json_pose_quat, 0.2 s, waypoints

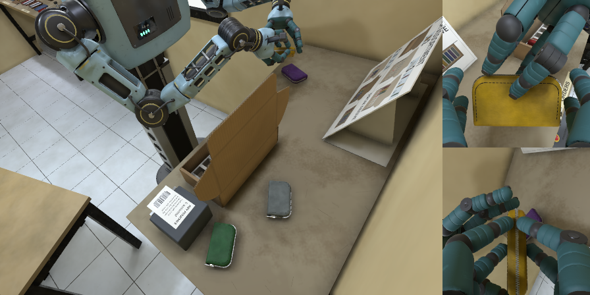R 391 252 206, 21 79 -58, 36 -61 -71, 2, tips 19 -10 129, 19 8 128, -19 18 131, -19 -17 131. L 370 265 201, 44 -74 -51, -86 -51 0, 112, tips 19 66 131, 19 -65 131, -19 -67 131, -19 67 131. Base. Camera 770 -396 659, -49 39 -78, 75 64 -16
{"right": {"position": [0.391, 0.252, 0.206], "rotation": [0.426, -0.880, -0.118, -0.174], "gripper": 0.002, "thumb": [0.019, -0.010, 0.129], "index": [0.019, 0.008, 0.128], "middle": [-0.019, 0.018, 0.131], "ring": [-0.019, -0.017, 0.131]}, "left": {"position": [0.370, 0.265, 0.201], "rotation": [0.244, 0.756, -0.431, 0.428], "gripper": 0.112, "thumb": [0.019, 0.066, 0.131], "index": [0.019, -0.065, 0.131], "middle": [-0.019, -0.067, 0.131], "ring": [-0.019, 0.067, 0.131]}, "base": [0.000, 0.000, 0.000]}

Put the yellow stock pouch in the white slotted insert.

{"right": {"position": [0.391, 0.252, 0.207], "middle": [-0.019, 0.007, 0.127], "ring": [-0.019, -0.007, 0.128]}, "left": {"position": [0.368, 0.268, 0.202], "ring": [-0.019, 0.067, 0.130]}}
